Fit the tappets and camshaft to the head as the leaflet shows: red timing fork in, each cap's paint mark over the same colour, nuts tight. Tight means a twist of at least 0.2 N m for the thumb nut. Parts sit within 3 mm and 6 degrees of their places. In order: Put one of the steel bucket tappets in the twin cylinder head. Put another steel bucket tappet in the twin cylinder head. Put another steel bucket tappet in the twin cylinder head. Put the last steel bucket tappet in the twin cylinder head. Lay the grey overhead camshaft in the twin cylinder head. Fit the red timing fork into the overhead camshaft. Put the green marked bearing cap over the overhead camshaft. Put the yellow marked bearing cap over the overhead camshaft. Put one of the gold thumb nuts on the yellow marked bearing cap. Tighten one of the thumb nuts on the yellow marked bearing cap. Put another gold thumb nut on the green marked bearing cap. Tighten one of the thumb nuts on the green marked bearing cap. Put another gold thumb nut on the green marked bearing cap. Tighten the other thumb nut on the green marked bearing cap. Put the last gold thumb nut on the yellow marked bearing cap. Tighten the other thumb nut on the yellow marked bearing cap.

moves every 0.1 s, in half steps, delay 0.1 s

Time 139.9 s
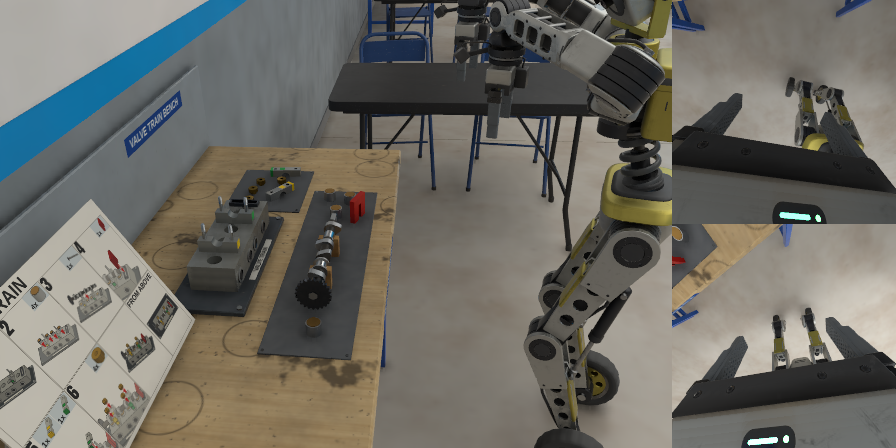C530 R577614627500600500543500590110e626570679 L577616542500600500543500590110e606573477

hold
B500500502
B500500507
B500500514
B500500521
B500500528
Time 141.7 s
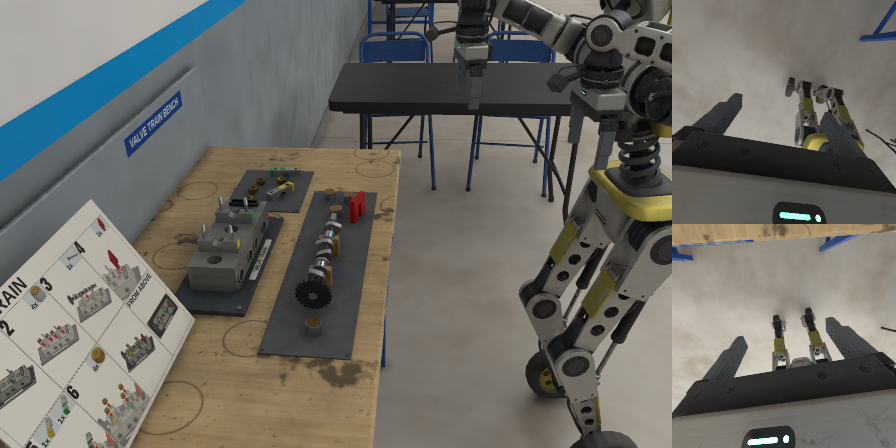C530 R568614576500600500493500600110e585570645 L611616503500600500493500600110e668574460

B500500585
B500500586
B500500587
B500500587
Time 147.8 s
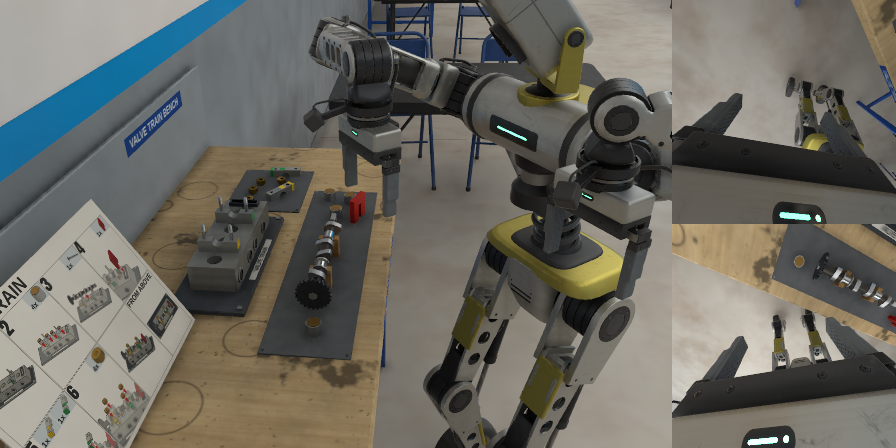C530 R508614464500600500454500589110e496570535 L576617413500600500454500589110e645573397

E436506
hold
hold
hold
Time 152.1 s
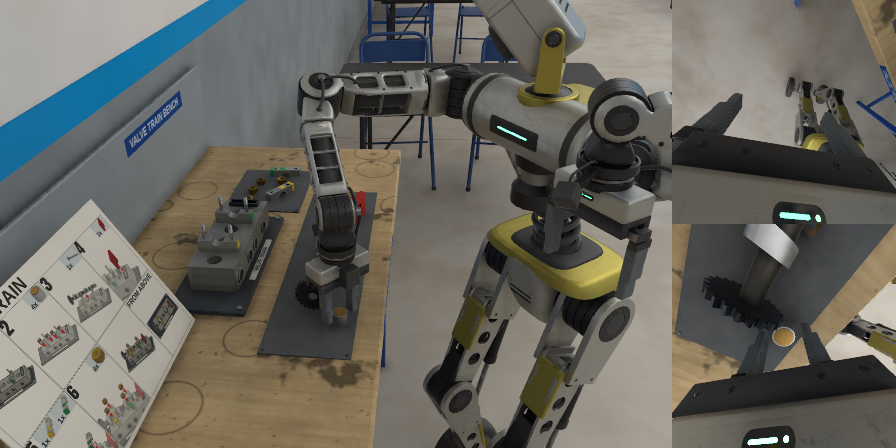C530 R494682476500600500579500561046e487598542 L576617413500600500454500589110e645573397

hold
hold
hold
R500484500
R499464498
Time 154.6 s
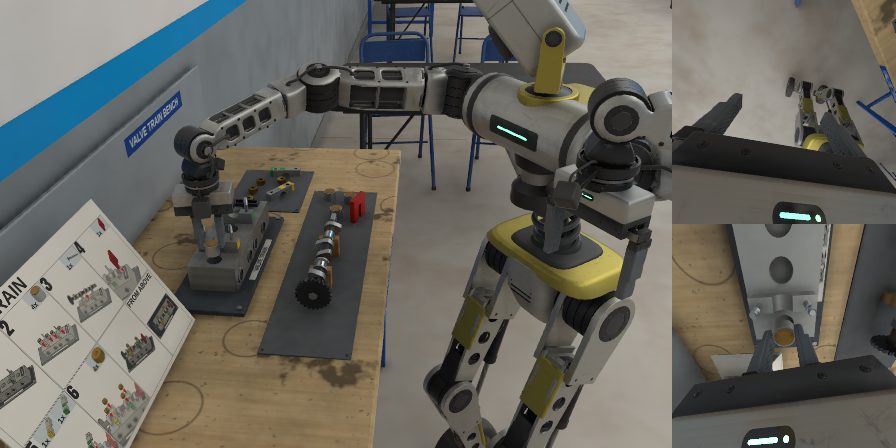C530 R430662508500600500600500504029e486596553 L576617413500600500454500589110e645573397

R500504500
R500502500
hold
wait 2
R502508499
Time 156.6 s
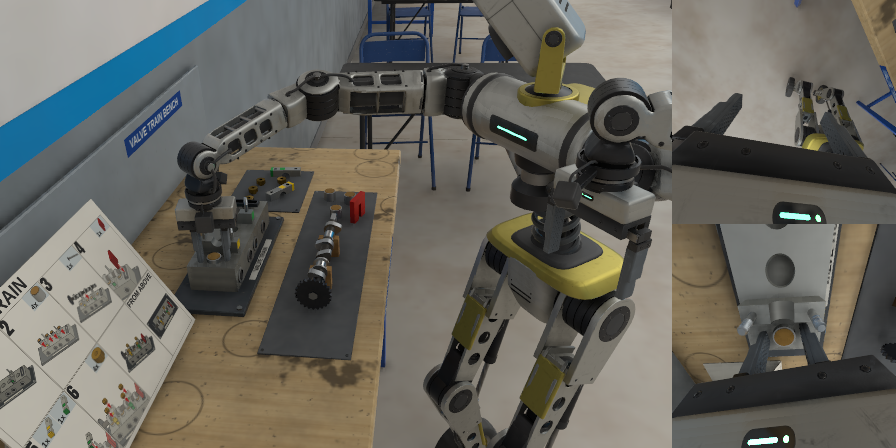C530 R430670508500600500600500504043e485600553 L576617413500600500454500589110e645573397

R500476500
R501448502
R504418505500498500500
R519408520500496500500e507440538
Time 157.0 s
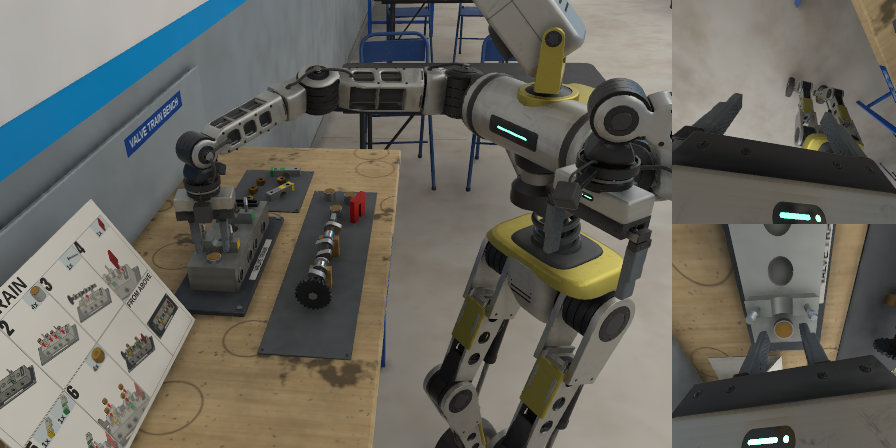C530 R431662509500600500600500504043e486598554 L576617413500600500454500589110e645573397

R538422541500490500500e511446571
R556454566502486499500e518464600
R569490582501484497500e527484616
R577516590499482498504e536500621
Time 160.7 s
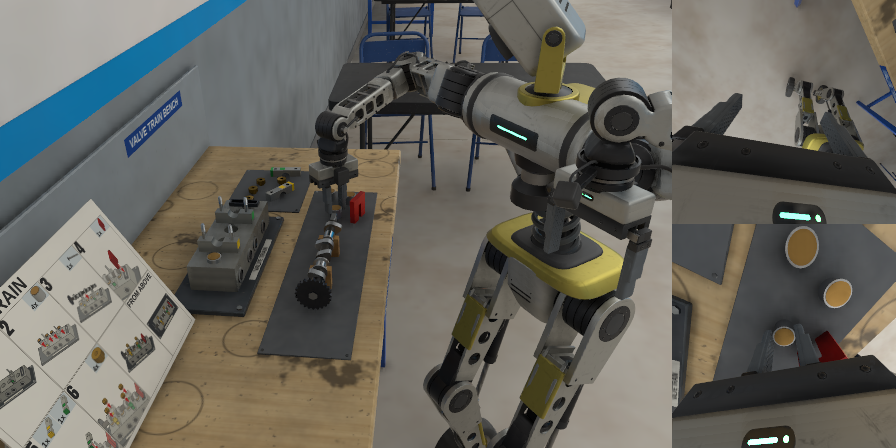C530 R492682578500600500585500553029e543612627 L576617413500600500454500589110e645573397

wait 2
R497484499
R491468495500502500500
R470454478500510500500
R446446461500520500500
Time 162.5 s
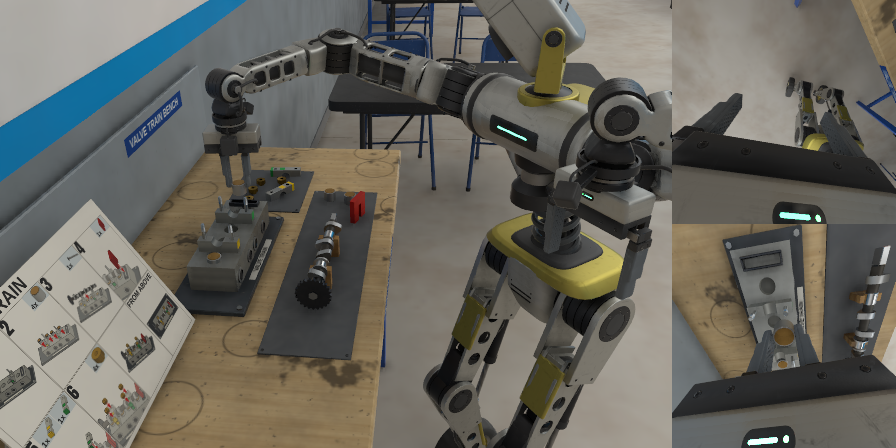C530 R439645542501600500600499493029e496588590 L576616413500600500454500589110e645573397

R474564484499510503500
R489572494
R496562500
R499544503
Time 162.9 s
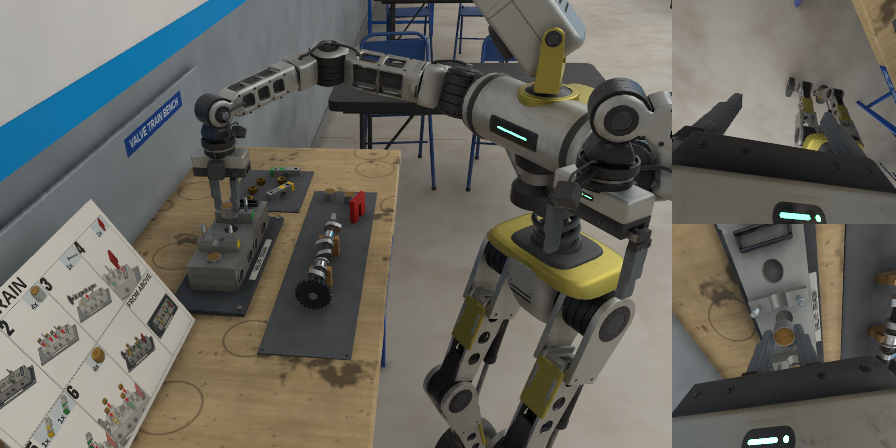C530 R434658538500600500599500487029e491592582 L576616413500600500454500589110e645573397

R501526502
R503514501
R500506500
hold
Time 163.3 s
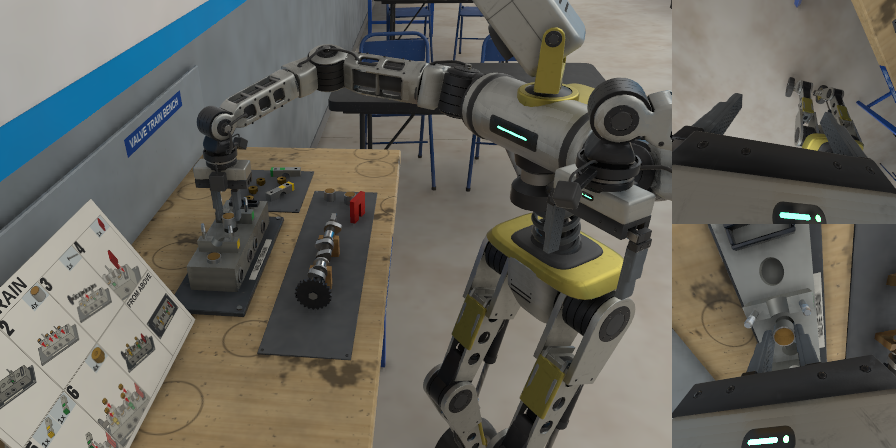C530 R434663538499600500599501487029e491594582 L576616413500600500454500589110e645573397

hold
hold
R503506501502500499500
R503514501
R503522501501500497500
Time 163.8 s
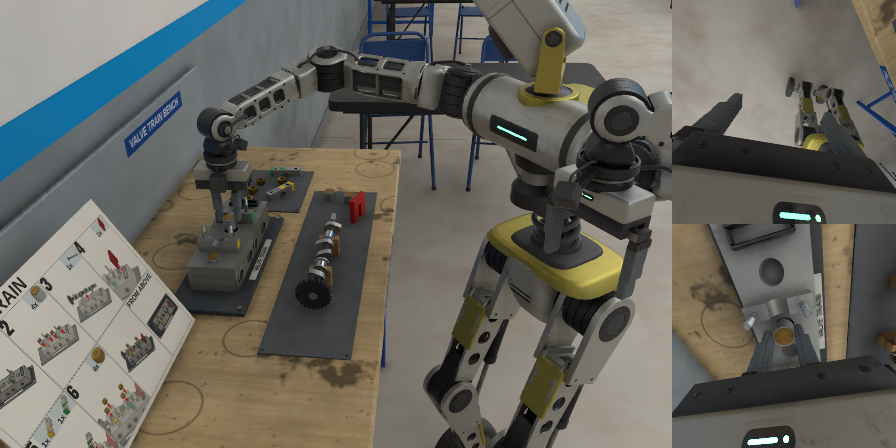C530 R434664539500600500599500487029e491595582 L576617413500600500454500589110e645573397

R500524500
R500520500
R500516500
R500508500
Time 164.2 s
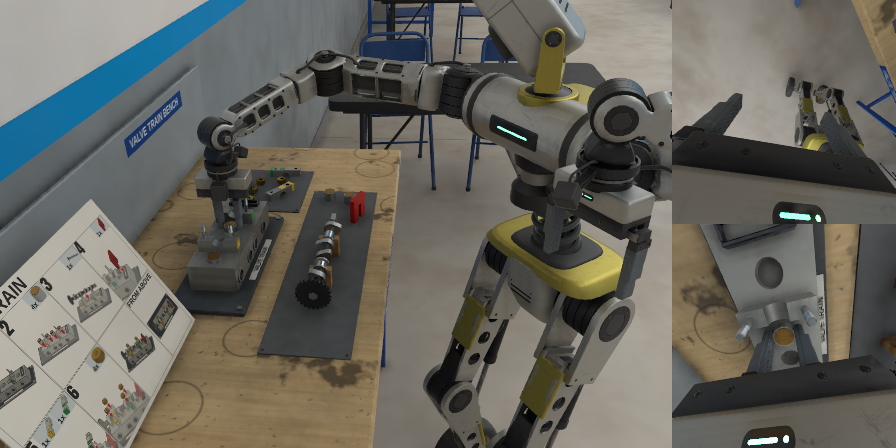C530 R435669539501600500599499487029e490597581 L576617413500600500454500589110e645573397

hold
R500502500
hold
R500502500500500500513
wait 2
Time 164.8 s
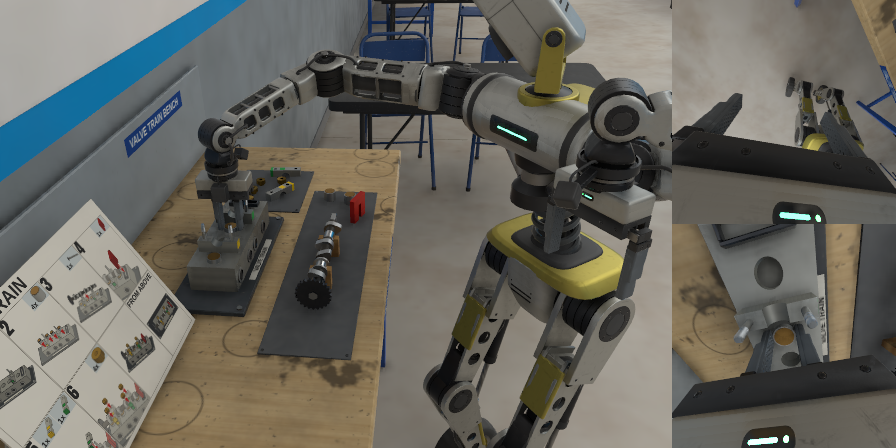C530 R434670539501600500599500487042e490597581 L576617413500600500454500589110e645573397

hold
R500496500
R500482500e503484501
R500462500
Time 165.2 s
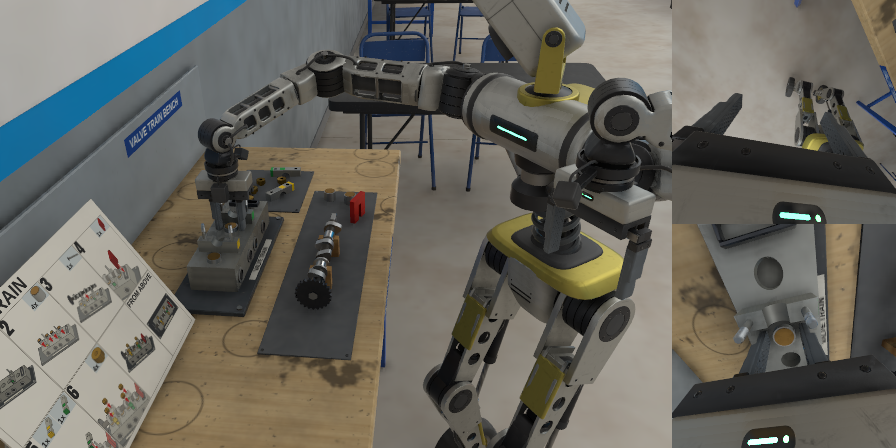C530 R435669539501600500599499487042e490597581 L576617413500600500454500589110e645573397

R503432503
R511410513500498500500
R529414534500494500500
R548440556500492500500
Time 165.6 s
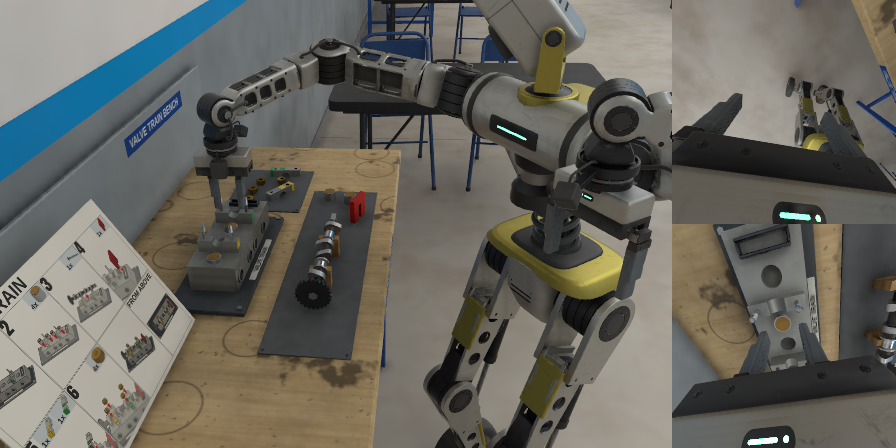C530 R436654540500600500599500488042e492591583 L576617413500600500454500589110e645573397

R563478578500488500500
R574510589500486500504
R580528593501486497500
R579530591501486497500
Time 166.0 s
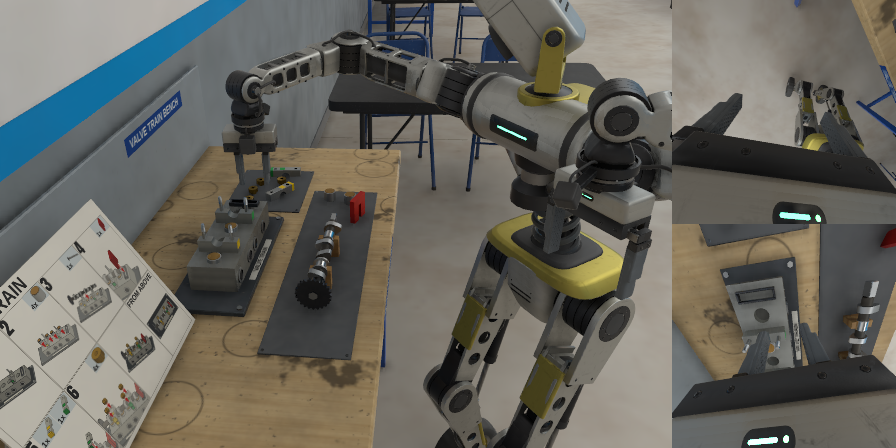C530 R450651557500600500600500497046e503592602 L576617413500600500454500589110e645573397

R578530592501484497500
R578530592500484500500
R578532592500486500500
R579532591499486498500e607562548
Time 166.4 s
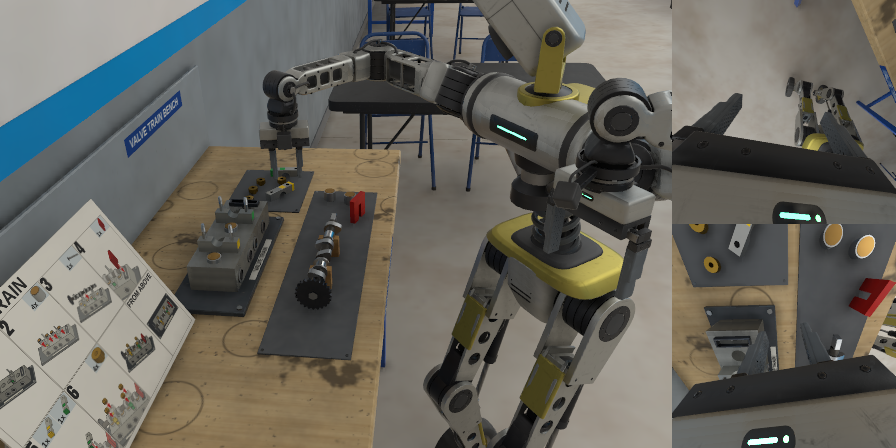C530 R467657577499600500600500508046e521602619 L576617413500600500454500589110e645573397

R579532591501486497500e608566534
R576532588502486499500
R565540575502488499500
R549546558501490497500
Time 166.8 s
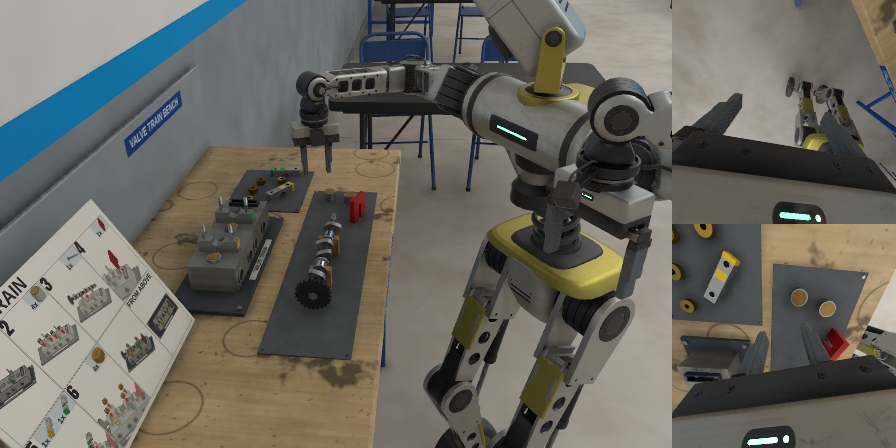C530 R483664596500600500598500519046e545615627 L576616413500600500454500589110e645573397

R528548532e539516502
R510542513
R501526502
R500514500
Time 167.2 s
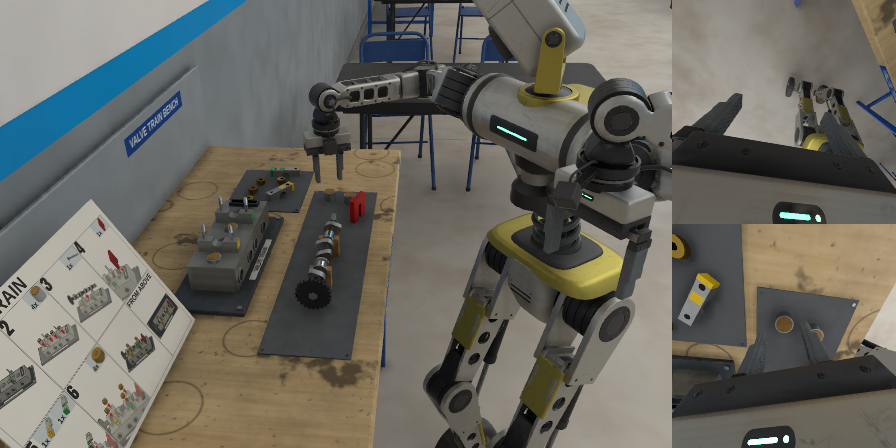C530 R488673602501600501598499522046e555618628 L576617413500600500454500589110e645573397

hold
hold
hold
R500508500499500503500
R500516500
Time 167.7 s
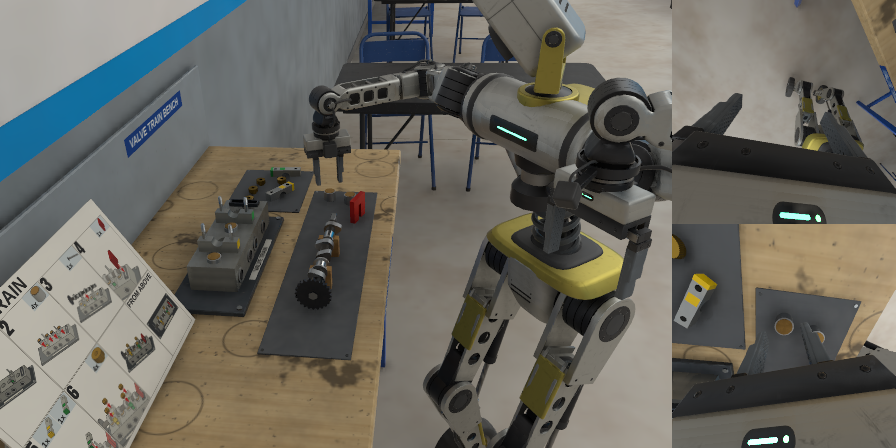C530 R488674602501600501598499522046e554618628 L576616413500600500454500589110e645573397

R502526499
R499530498498500501500
R500528500
R500520500e502506499
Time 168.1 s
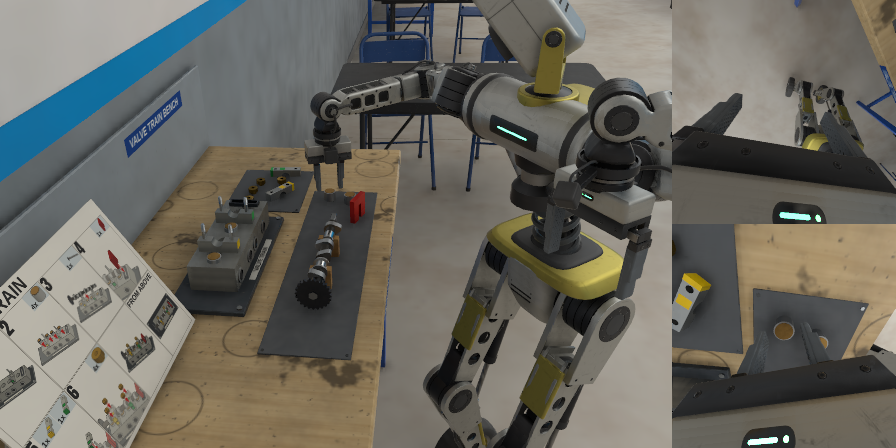C530 R488679601500600500598500522046e555618628 L576617413500600500454500589110e645573397

R500510500
hold
hold
R500500500500500500474
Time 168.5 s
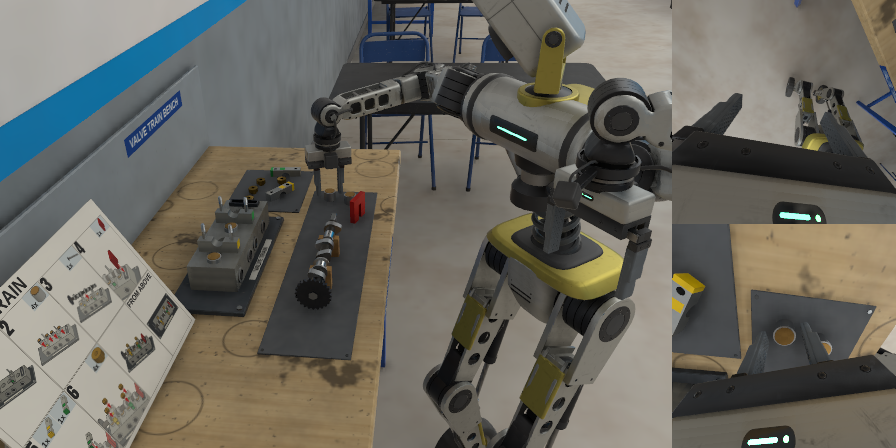C530 R488682601500600500598501522046e555619628 L576617413500600500454500589110e645573397

hold
hold
hold
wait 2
R497484497
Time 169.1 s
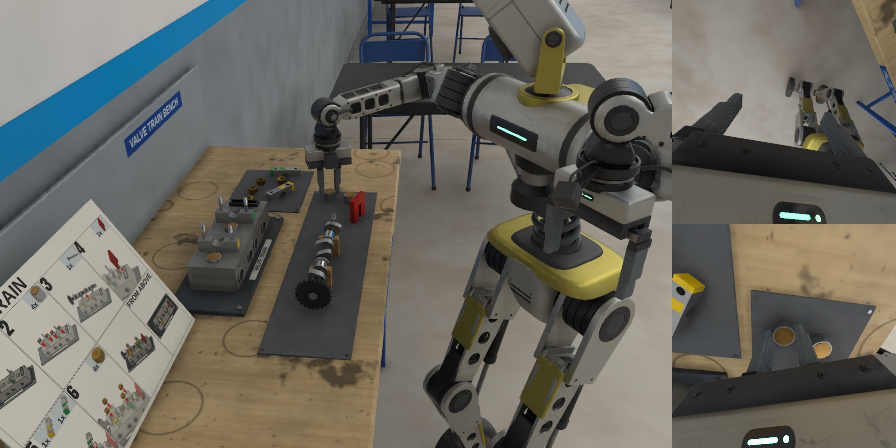C530 R488682601500600500598501522029e555619628 L576617413500600500454500589110e645573397

R489468489500502500500
R466458468500504500500
R440456446500506500500e422478492
R419458433500508500500e394468482
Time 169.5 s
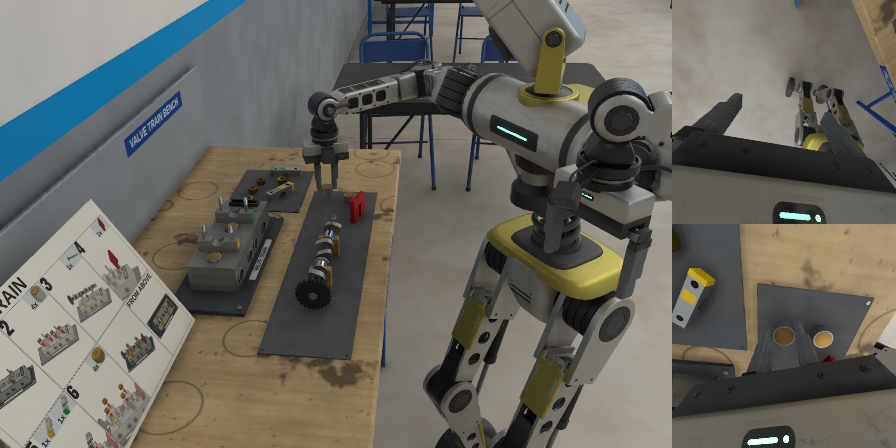C530 R485677599499600499598501520029e551617628 L576616413500600500454500589110e645573397

R411460428500508500500e387442476
R411460423501508502500
R412460419501508502500
R408458420499510503500
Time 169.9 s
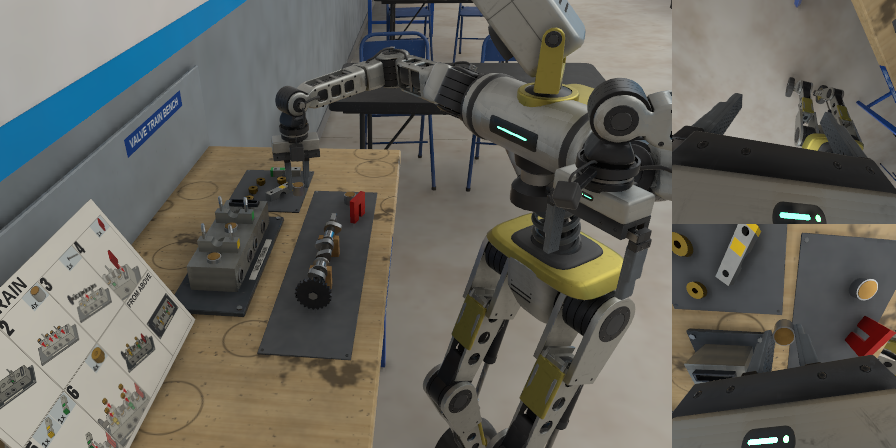C530 R467668583500600500599500515029e528606622 L576617413500600500454500589110e645573397

R409460422498510501500
R411462423500508500500e411446417
R415466426500508500500e423456414
R429482440501506502500e443474426
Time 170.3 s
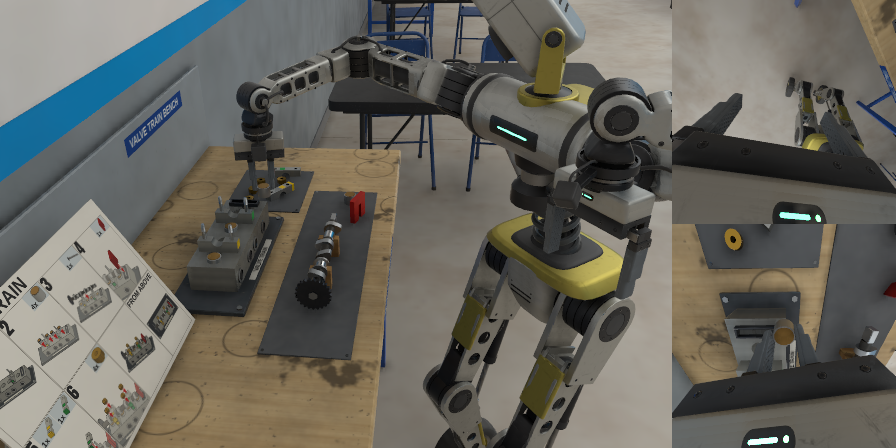C530 R448660567500600500600500508029e507595607 L576616413500600500454500589110e645573397

R451506457501504502500
R474524478
R491532493
R500526500498500501500
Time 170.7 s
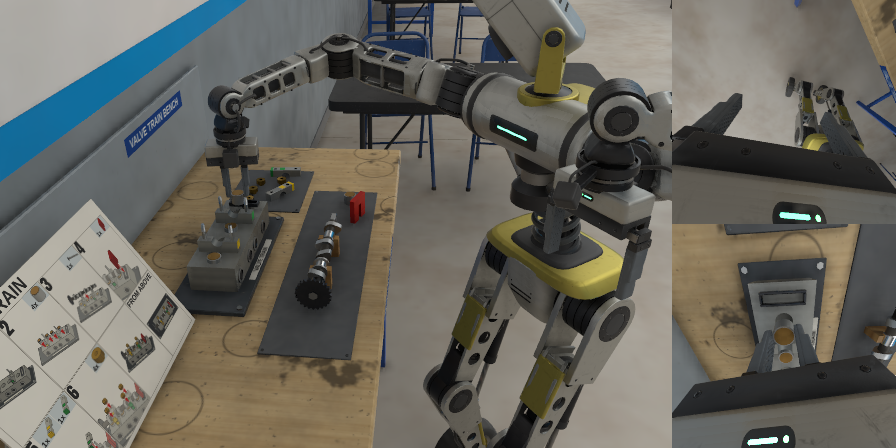C530 R437659557499600500600500504029e497592594 L576617413500600500454500589110e645573397

R501514502
R500506500
hold
hold
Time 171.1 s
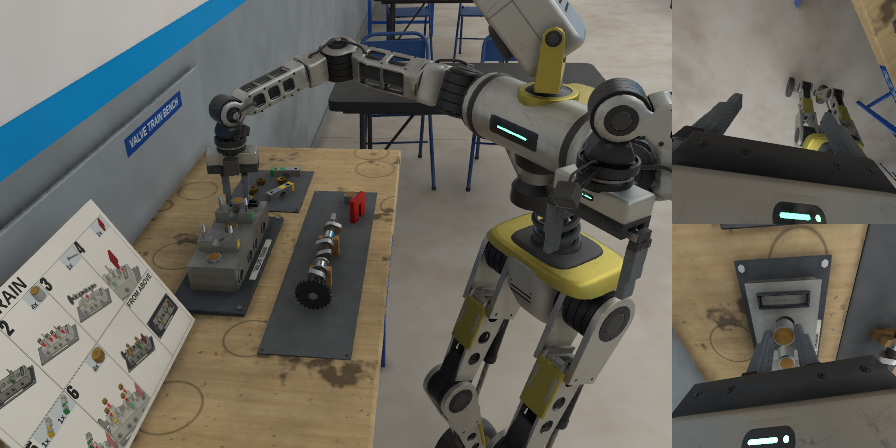C530 R437663557499600500600501504029e497593594 L576616413500600500454500589110e645573397

hold
R503508501502500499500
R503514501501500497500
R502520499
R500522500
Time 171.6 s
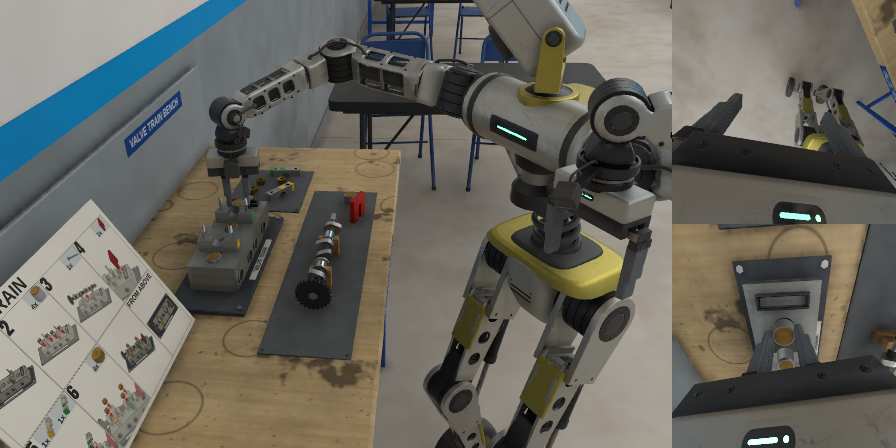C530 R437665557500600500600500504029e497594594 L576617413500600500454500589110e645573397

R500522500
R500516500
R500508500
hold
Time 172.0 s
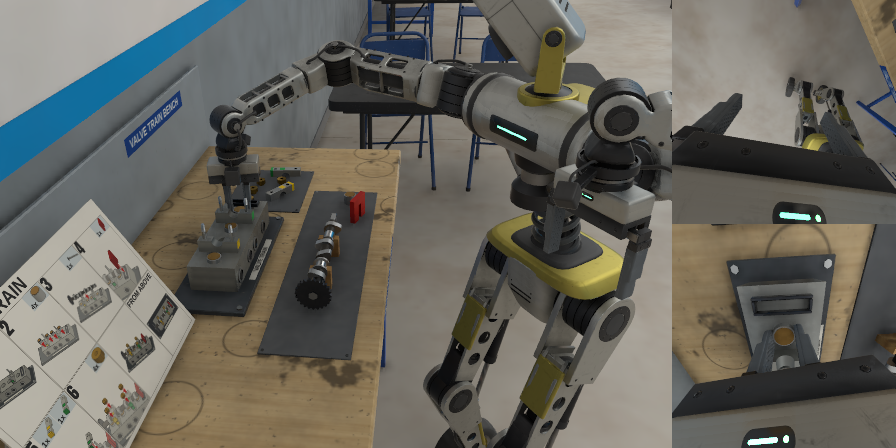C530 R437669557500600500600500504029e496595593 L576617413500600500454500589110e645573397

hold
R500502500500500500514
hold
hold
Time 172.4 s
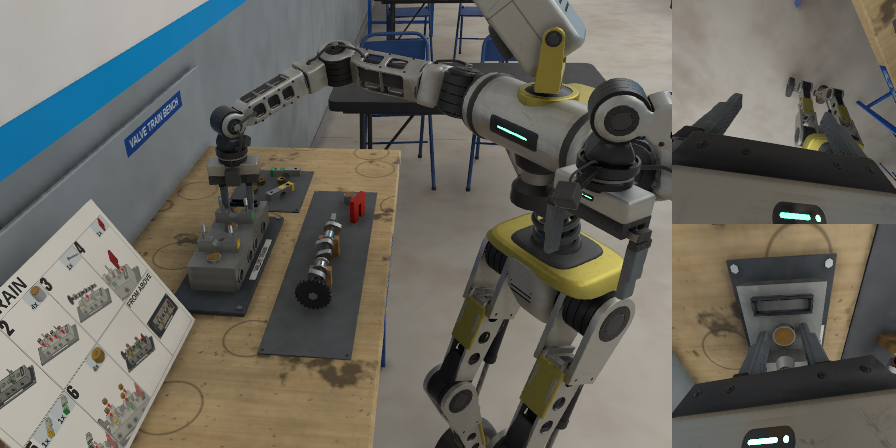C530 R437670557500600500600500504043e496595593 L576617413500600500454500589110e645573397

hold
R503492501
R508478503
R528472517
R557478535
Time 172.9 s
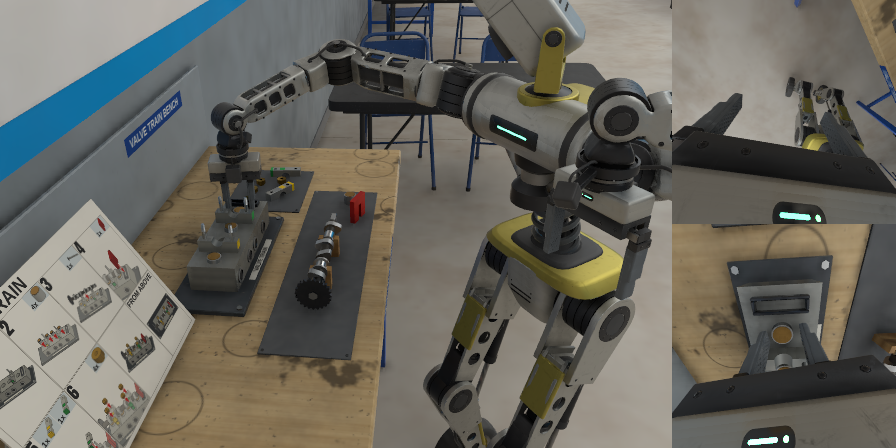C530 R438667557500600500600500504043e497595594 L576617413500600500454500589110e645573397

R584490553
R600498561
R608502565501500497503
R611502568
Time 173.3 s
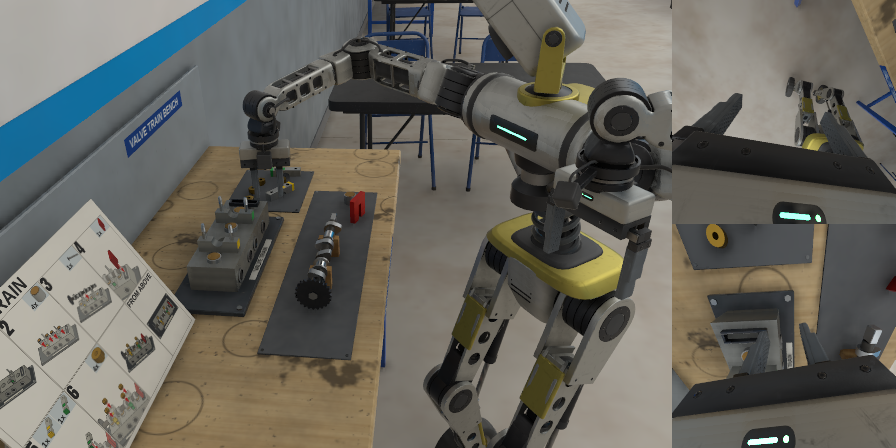C530 R456665569500600500600500504043e510598610 L576617413500600500454500589110e645573397

R611502568e619564567
R611502568500500500500e624572552
R612502565
R611502568
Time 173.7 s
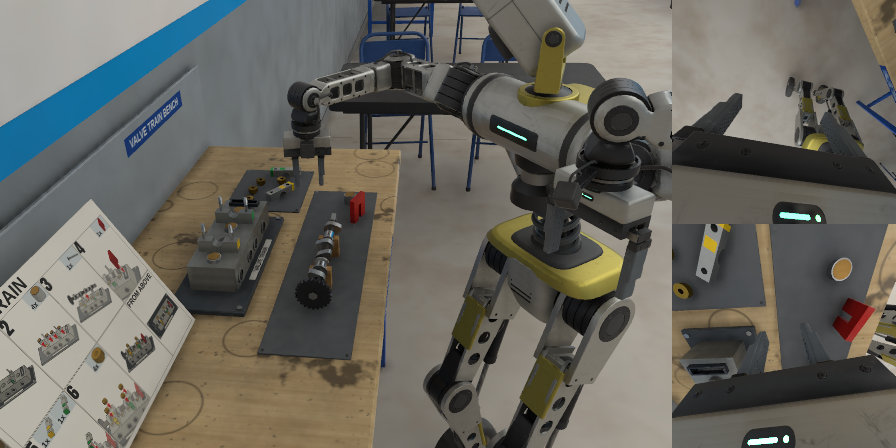C530 R480665583499600500600501504046e534610625 L576617413500600500454500589110e645573397

R602508561e627542510
R583522551e605530499
R555534534e571516495
R526540517e537510496
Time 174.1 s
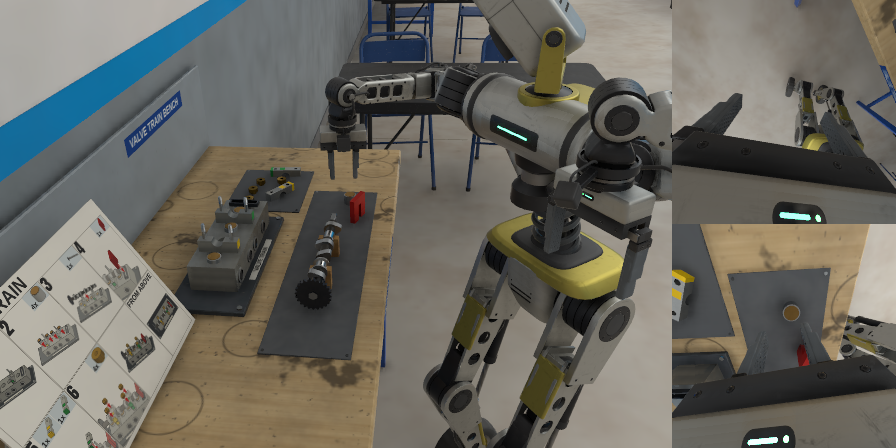C530 R499668594499600500600501504046e561620628 L576617413500600500454500589110e645573397

R509534505
R501522502
hold
R500504500
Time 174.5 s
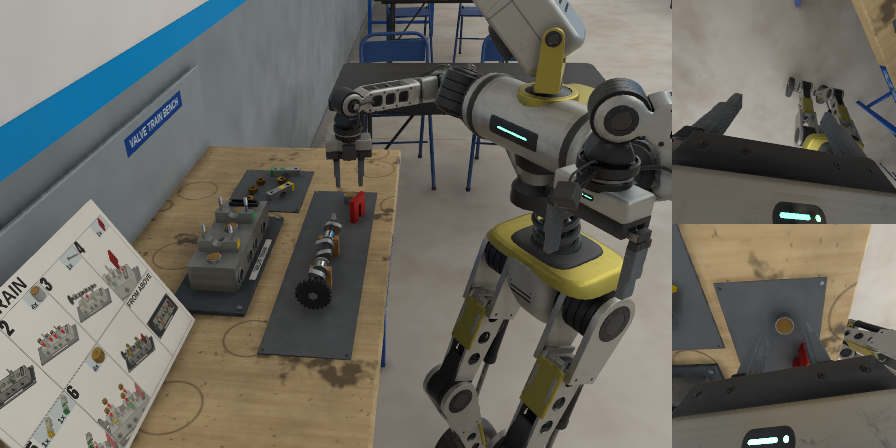C530 R501674596500600500600500504046e566621627 L576617413500600500454500589110e645573397

hold
hold
hold
R500506500
R500514500
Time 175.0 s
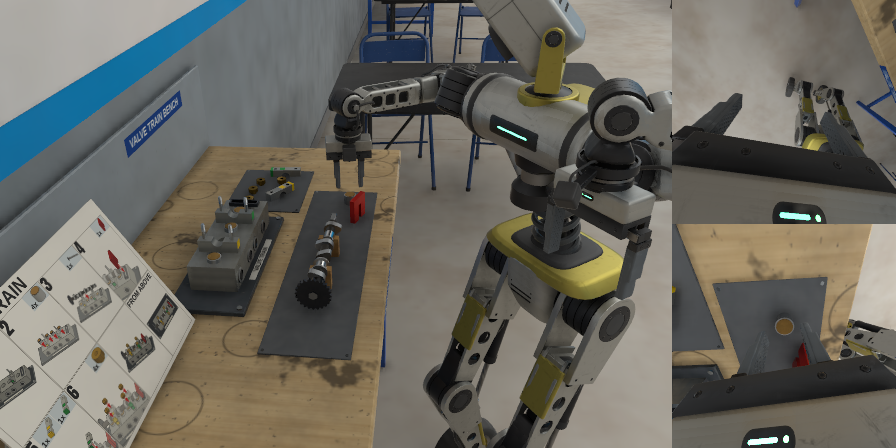C530 R501675596500600500600500504046e566621627 L576617413500600500454500589110e645573397

R500526500
R502532499
R500528500
R500520500e504508499
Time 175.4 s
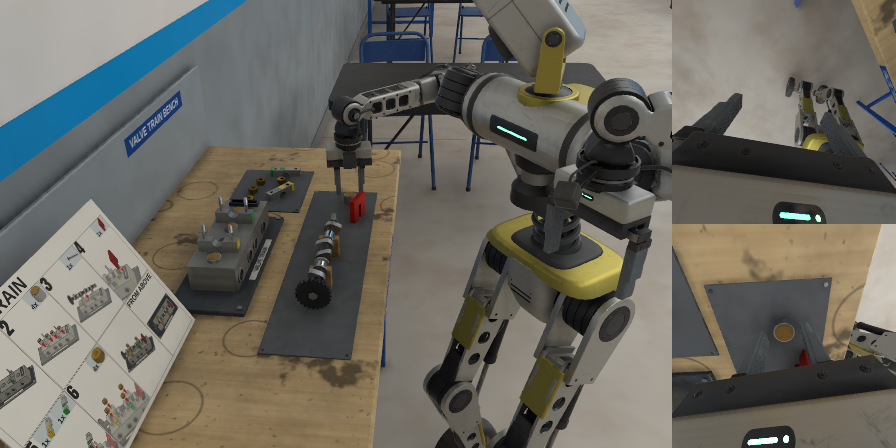C530 R501680596500600500600500504046e566621627 L576617413500600500454500589110e645573397

Re501508497
hold
R500500500
R500500500498500501475
hold
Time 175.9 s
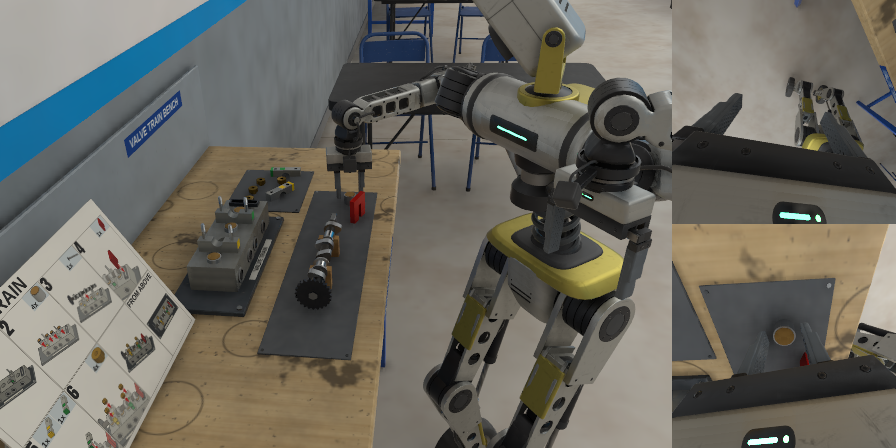C530 R501682596500600500600500504046e566622627 L576617413500600500454500589110e645573397

hold
hold
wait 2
R499484498
R493466494
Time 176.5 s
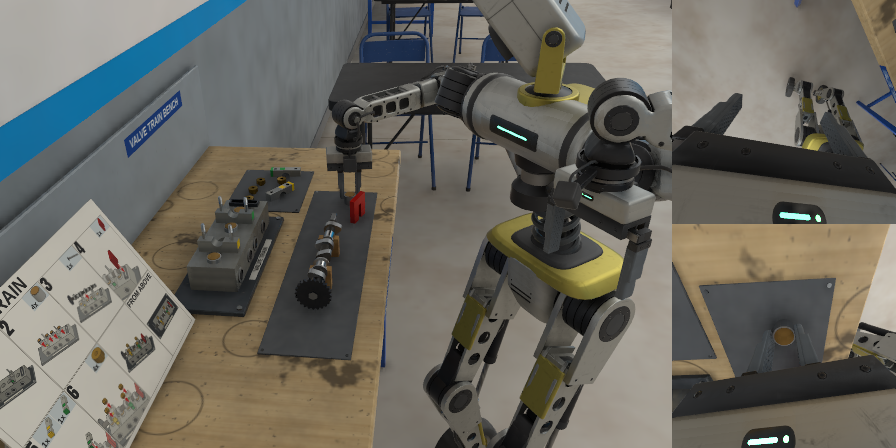C530 R501682596500600500600500504029e566622627 L576617413500600500454500589110e645573397

R475448475502502499500
R454440454500504500500e426490504
R434446432500504500500e392482498
R421456422500506500500
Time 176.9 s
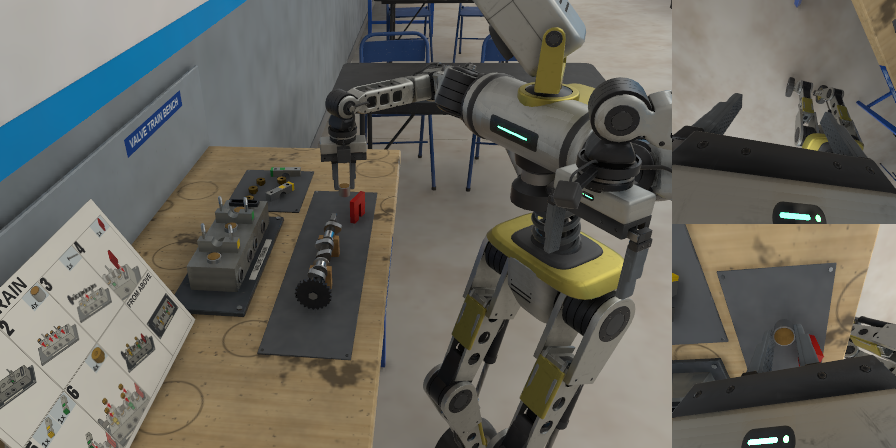C530 R496672591500600500600500503029e558620628 L576616413500600500454500589110e645573397

R417464417500506500500
R417464417498506501500
R415464417498506501500
R415462416500506500500
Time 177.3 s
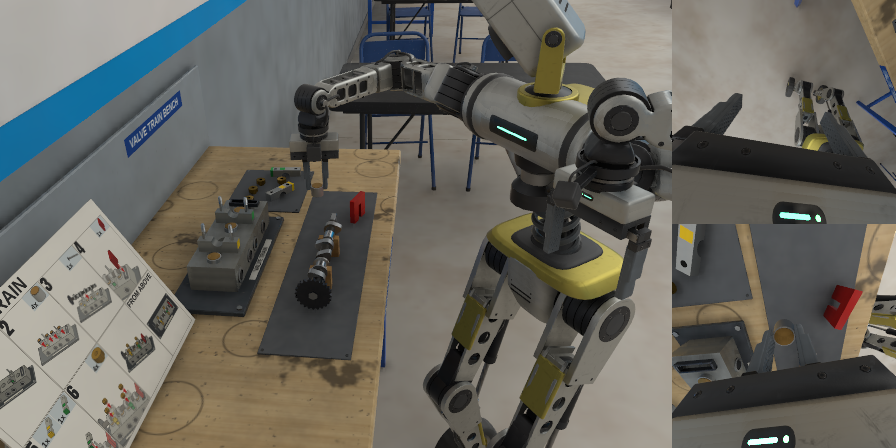C530 R479664574500600500600500499029e531609624 L576617413500600500454500589110e645573397

R417464415501506502500
R417464415499506503500
R417464417498506501500
R417464417498506501500
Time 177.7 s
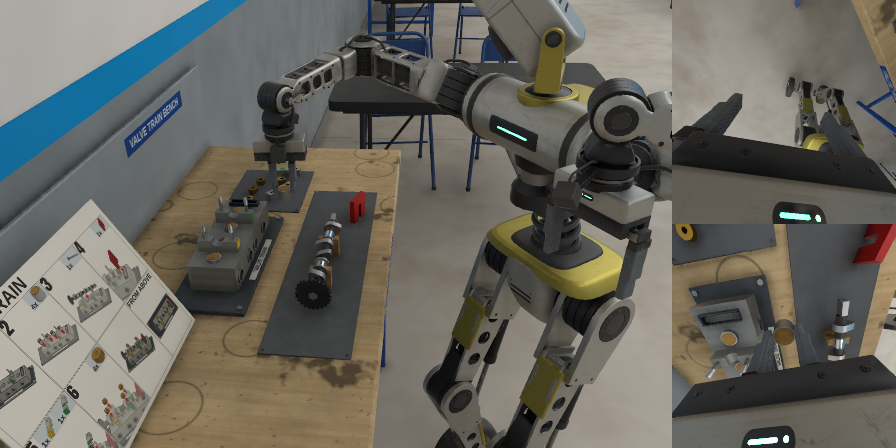C530 R461656556500600500600500494029e509595609 L576617413500600500454500589110e645573397

R417464415501506502500
R417468417501506502500
R422488423e452484396
R432514432499504503500e461498403
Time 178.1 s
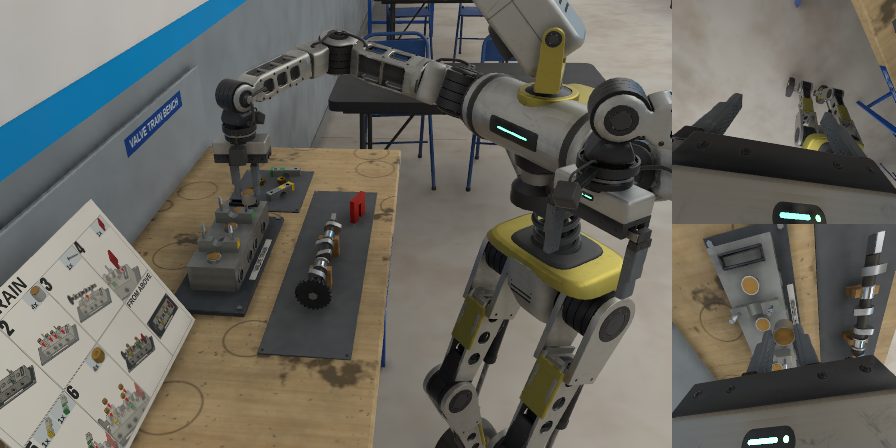C530 R444649538501600500599499489029e495588588 L576616413500600500454500589110e645573397

R452544455
R471564475
R486562493
R496546500500500500500
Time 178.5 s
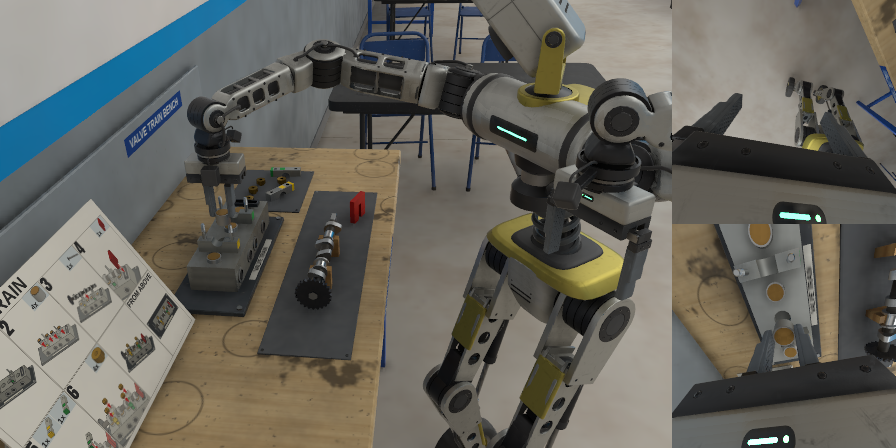C530 R433656527500600500599500487029e488591572 L576617413500600500454500589110e645573397

R501526502
R501512502
R501506502
hold
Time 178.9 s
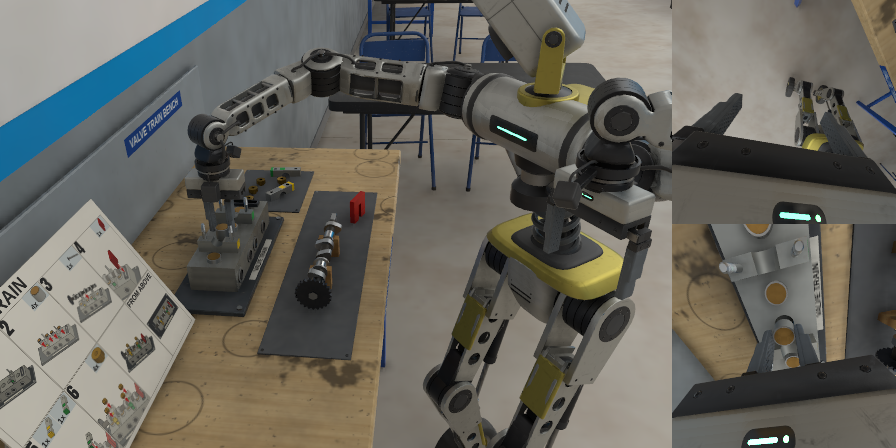C530 R433663526500600500599500487029e488594571 L576616413500600500454500589110e645573397

hold
R500500500
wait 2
R502506499
R502514499
